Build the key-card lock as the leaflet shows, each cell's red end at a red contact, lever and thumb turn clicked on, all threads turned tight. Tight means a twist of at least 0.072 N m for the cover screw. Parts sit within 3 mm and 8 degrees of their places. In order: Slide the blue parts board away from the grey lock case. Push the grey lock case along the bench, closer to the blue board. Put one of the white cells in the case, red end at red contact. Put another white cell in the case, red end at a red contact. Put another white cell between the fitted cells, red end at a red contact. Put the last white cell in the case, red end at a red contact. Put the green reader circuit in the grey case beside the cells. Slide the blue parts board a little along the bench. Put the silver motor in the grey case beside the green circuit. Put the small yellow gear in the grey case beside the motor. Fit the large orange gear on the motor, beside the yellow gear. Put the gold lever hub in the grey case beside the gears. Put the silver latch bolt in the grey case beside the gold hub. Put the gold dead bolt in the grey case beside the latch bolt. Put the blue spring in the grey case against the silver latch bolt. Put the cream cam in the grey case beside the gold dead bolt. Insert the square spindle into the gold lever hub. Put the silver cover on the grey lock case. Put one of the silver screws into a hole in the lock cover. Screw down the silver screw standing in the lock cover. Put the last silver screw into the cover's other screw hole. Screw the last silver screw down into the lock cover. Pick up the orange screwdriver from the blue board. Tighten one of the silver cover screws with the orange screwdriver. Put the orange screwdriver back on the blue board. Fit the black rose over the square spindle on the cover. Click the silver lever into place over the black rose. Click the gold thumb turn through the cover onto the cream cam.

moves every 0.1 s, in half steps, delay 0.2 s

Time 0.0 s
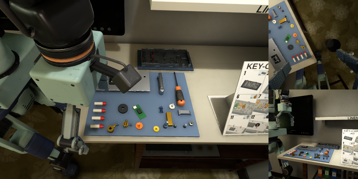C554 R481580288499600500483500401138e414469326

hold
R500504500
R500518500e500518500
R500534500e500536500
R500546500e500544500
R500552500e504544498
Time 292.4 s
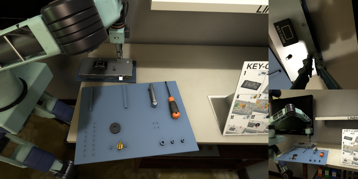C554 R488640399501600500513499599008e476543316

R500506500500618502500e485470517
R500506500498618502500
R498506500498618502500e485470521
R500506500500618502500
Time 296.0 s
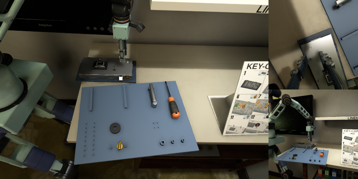C554 R494631393501600500496500400047e458516328

R576504415502402492500e518538403
R576504413504400492500e516546403
R574504413504400494500e512552404
R574504413506400494500e512564410
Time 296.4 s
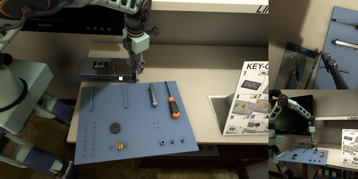C554 R510632374505600504563500423050e462522310

R576504413508402494500e511572416
R576504413518416495500e506584414
R576504413532436495500e500598412
R576502413550462498500e492616412
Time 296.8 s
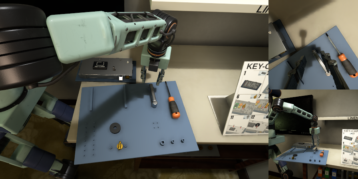C554 R526632355501599514599501486050e464536289

R576498415564484503500e495634428
R567498423564496505500
R555502438554500502500
R533516465534500501500
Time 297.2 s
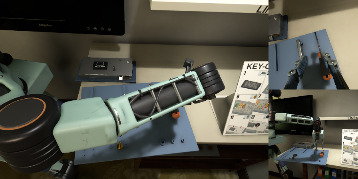C554 R542632335494585552599501510050e464561271

R517526487516500501500
R506520500
hold
R500500502500500500500
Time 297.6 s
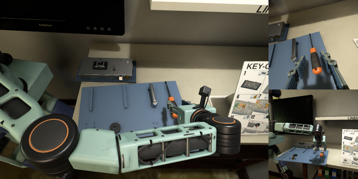C554 R548636328493571570599500511050e466578272

hold
hold
R500514498
R502530494500498500500
